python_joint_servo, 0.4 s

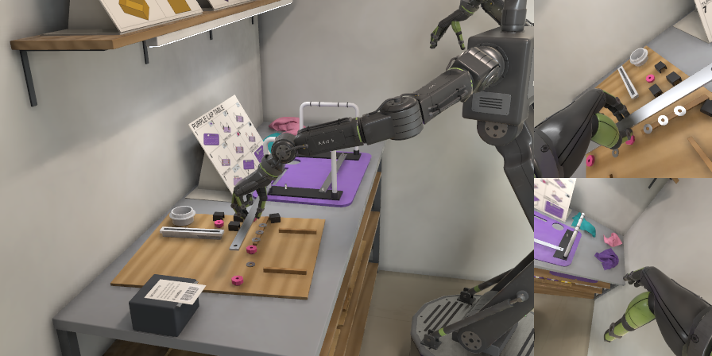R joints 51 79 -7 129 -94 103 -139, 352 -343 412, -1 0 -100, 100 -1 -1, 96, tips 15 -12 123, 21 106 124, 4 106 125, -13 107 122, -28 104 102. L joints 31 76 -41 53 85 -39 1, 439 715 106, 0 0 -100, -88 -48 0, 18, tips 14 -29 124, 23 -62 125, 6 -62 125, -10 -43 56, -22 -42 51. Torso joints 465. Base. Camera -487 1720 742, 61 -71 -36, -77 -64 -5
right.servo_j([0.893, 1.379, -0.118, 2.254, -1.632, 1.798, -2.425])
right.gripper.move(0.096)
right.move_thumb(0.015, -0.012, 0.123)
right.move_index(0.021, 0.106, 0.124)
right.move_middle(0.004, 0.106, 0.125)
right.move_ring(-0.013, 0.107, 0.122)
right.move_little(-0.028, 0.104, 0.102)
left.servo_j([0.543, 1.328, -0.709, 0.922, 1.492, -0.677, 0.009])
left.gripper.move(0.018)
left.move_thumb(0.014, -0.029, 0.124)
left.move_index(0.023, -0.062, 0.125)
left.move_middle(0.006, -0.062, 0.125)
left.move_ring(-0.010, -0.043, 0.056)
left.move_little(-0.022, -0.042, 0.051)
torso.move(0.465)
base.move(0.000, 0.000, 0.000)

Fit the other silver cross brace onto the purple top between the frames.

right.servo_j([0.892, 1.379, -0.120, 2.253, -1.634, 1.797, -2.427])
left.servo_j([0.551, 1.357, -0.738, 1.088, 1.340, -0.694, 0.242])
left.gripper.move(0.004)
left.move_thumb(0.016, -0.051, 0.116)
left.move_index(0.022, -0.050, 0.121)
left.move_middle(0.006, -0.051, 0.120)
